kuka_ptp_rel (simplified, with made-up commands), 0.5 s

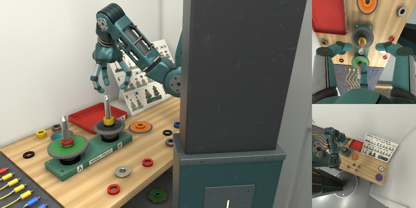R joints -73 7 130 -32 -107 -146, 228 294 225, 1 0 -100, -93 -37 -1, 64, tips 0 -41 148, 35 20 147, -35 20 147. Torso joints 837. Base. Camera -628 197 541, 91 -6 -41, -7 -100 -1

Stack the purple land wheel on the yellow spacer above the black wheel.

PTP_REL {A1 20.21, A2 -4.72, A3 9.20, A4 5.35, A5 -0.97, A6 -7.87}
GRIP(64.8)
SET_thumb({thumb_x 0.0, thumb_y 0.3, thumb_z -0.7})
